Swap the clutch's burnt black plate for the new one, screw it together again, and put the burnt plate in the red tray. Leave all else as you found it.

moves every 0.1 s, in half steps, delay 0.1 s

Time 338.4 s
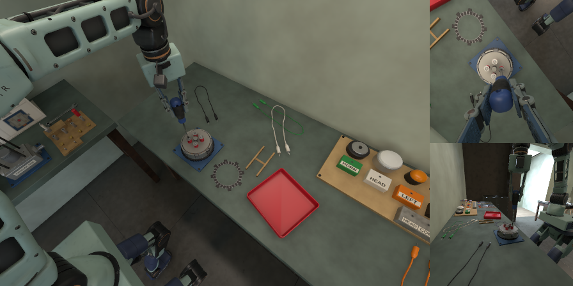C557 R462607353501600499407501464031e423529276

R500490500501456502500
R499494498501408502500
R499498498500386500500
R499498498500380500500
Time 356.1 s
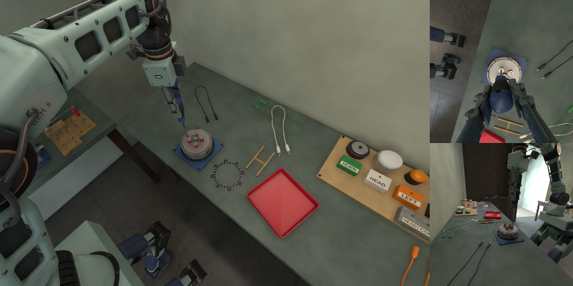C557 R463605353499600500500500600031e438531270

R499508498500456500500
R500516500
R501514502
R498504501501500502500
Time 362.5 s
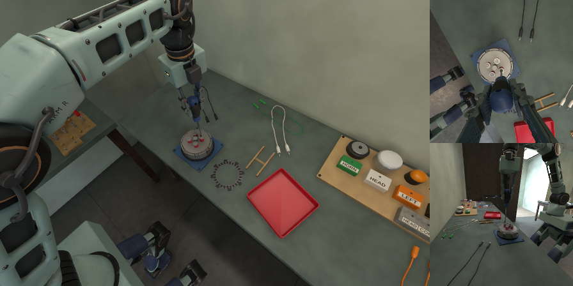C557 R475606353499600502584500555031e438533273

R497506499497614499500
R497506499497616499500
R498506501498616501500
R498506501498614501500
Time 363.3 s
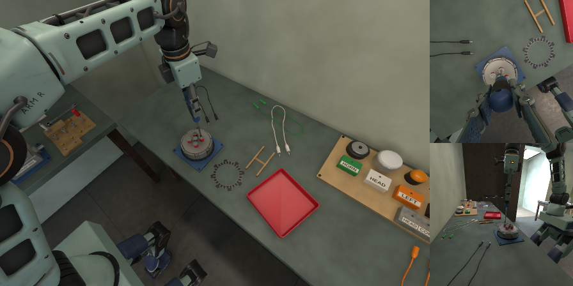C557 R474607353502600501543500410031e431531276

R498506504498616501500
R499506503500614500500
R499506503500614500500
R499506503500614500500
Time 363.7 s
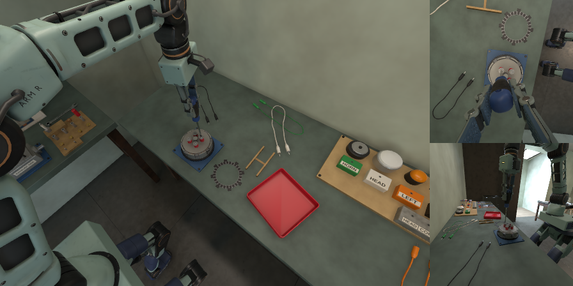C557 R474607354502600499470500405031e428532279

R499506503500614500500
R499504503500608500500
R498496501500566500500
R498490501500516500500
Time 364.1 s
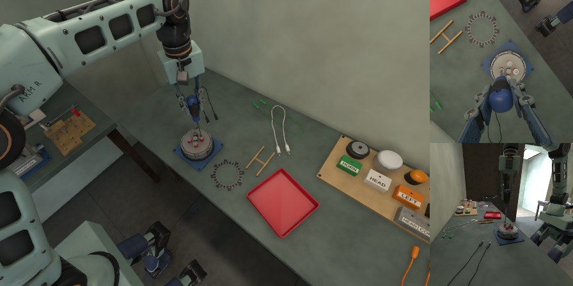C557 R475607354501600498407500464031e426533282

R497488499503456501500
R499494498501408502500
R501498497500386500500
R502500499500382500500
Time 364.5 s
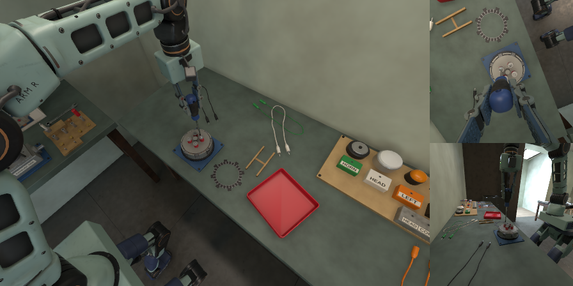C557 R474605354501600499429500429031e427532281

R501498497501380502500
R501498497501380502500
R501500497501382502500
R500500500500380500500
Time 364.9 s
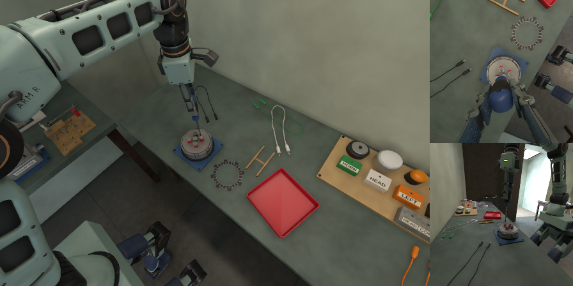C557 R474605353502600501512500401031e429531278

R502500499500382500500
R502500499500382500500
R502500499501380502500
R502498499501382502500
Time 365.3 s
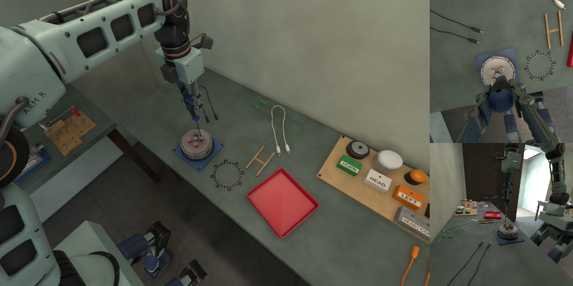C557 R474605353501600502585500448031e432531275

R503498501502382499500
R503500501502380499500
R501500502500380500500
R501498502500380500500e528510495
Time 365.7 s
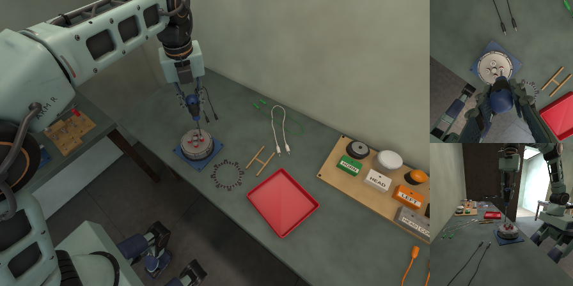C557 R475605353500600502598500522031e435532274

R502498499500382500500
R502500499501382502500
R499500503501380502500
R499500503501386502500
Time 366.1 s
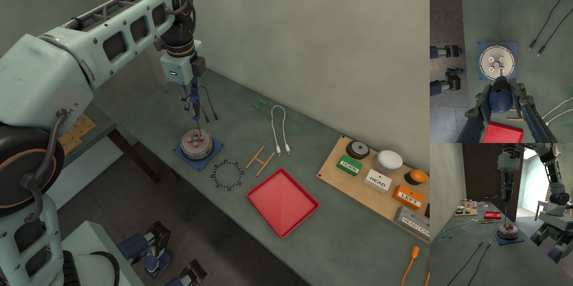C557 R475605353498600501533500594031e441534273

R501498502502400499500
R500500500502422499500
R499510498500456500500
R500518500500484500500
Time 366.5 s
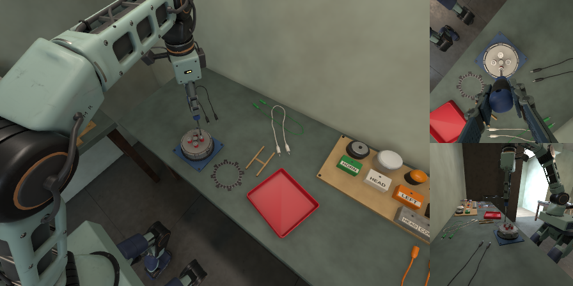C557 R475605354498600500467500594031e444536272

R500512500
R500504500
hold
hold
R500504500500548500500
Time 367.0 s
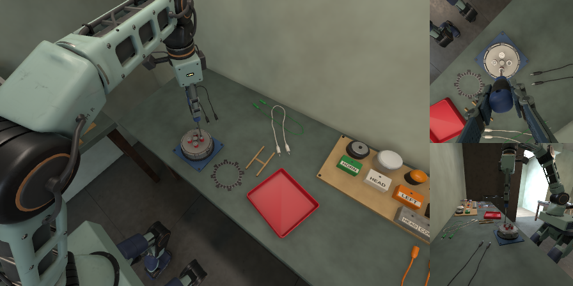C557 R475607354498600500464500593031e445536272

R500506500500598500500
R500506500498616501500
R500506500498616501500
R500506500500618500500
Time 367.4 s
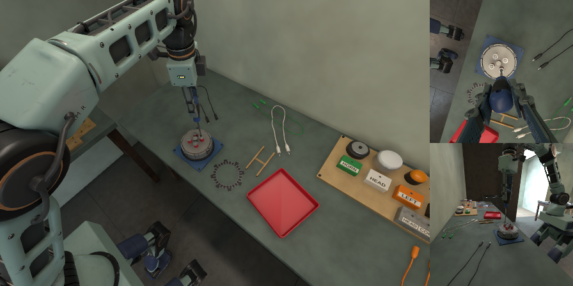C557 R475607353498600501519500598031e442535273

R498506501499616498500
R498506501497618499500
R498506501498620501500
R500506500500616500500
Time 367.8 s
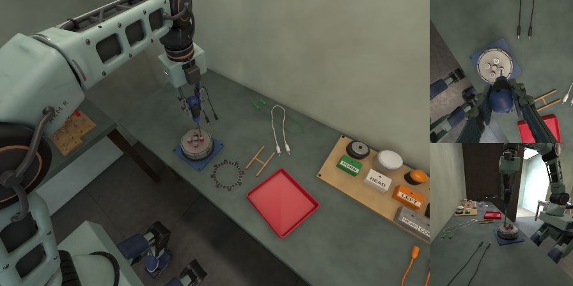C557 R475607353499600502581500558031e437533274

R498506501500618500500
R498506501500618500500
R498506501500618500500
R498506501500616500500
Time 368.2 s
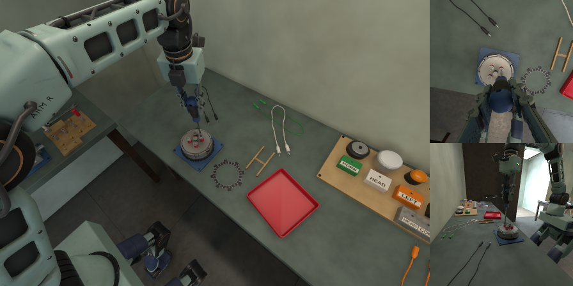C557 R475607353501600502594500465031e433532275

R498506504500616500500
R498506504498618501500
R499506503500618500500
R499506503500616500500
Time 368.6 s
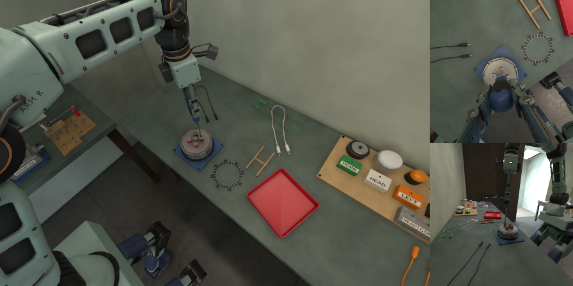C557 R474607353502600501534500406031e430532277

R499506503500618500500
R499506503500618500500
R499506503500616500500
R499506503500616500500
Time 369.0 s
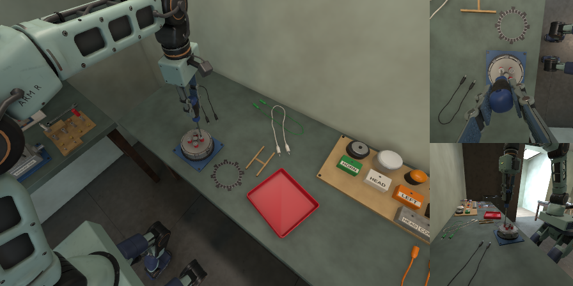C557 R474607354502600499451500413031e427532280

R499504503500610500500
R499498503500570500500
R499490503500518500500
R498488501500456500500
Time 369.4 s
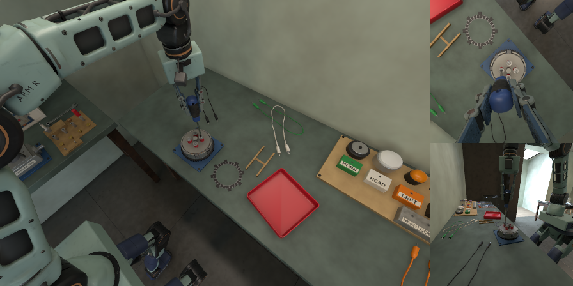C557 R475607354501600498406500467031e425533282

R499494498503406501500
R501498497501386502500
R501498497500384500500
R499500498500382500500
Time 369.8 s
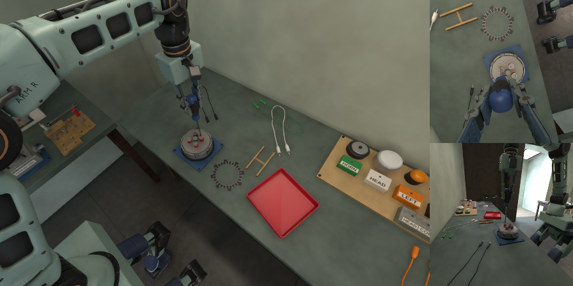C557 R474605354501600499438500421031e427532280

R501500497500380500500
R502498499501380502500
R502498499501380502500
R501500497501382502500e520498484
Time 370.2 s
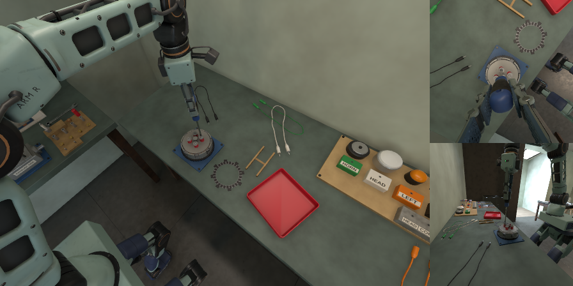C557 R474605353502600501523500403031e429532278

R502500499500382500500
R502500499500380500500
R502500499501382502500
R502498499501380502500
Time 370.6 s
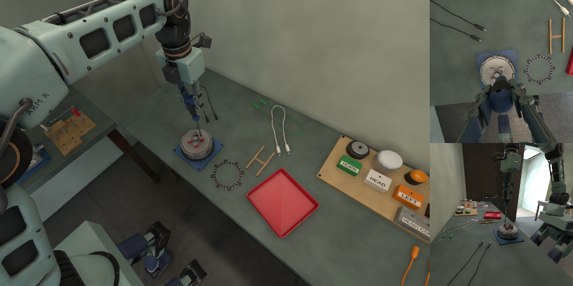C557 R475605353501600502590500456031e433532275

R503498501502380499500
R501500502502380499500
R501500502500382500500
R503498501501380502500
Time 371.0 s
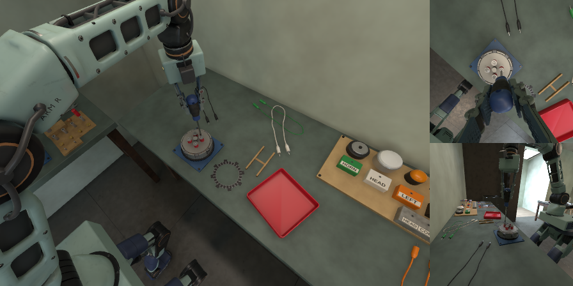C557 R475605353499600502590500543031e437532273

R501500502501380502500
R501500502502380499500
R499500503502386499500
R498498501500402500500
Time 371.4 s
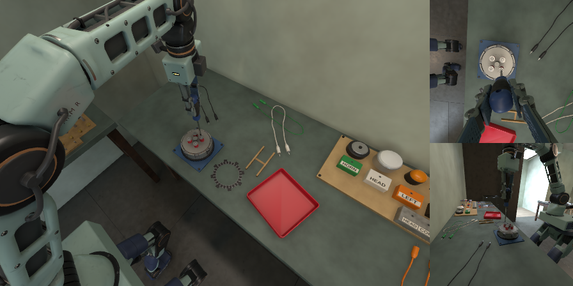C557 R475605354498600501522500598031e441534273

R500500500500422500500
R500510500501454502500
R500516500
R500512500500498500500
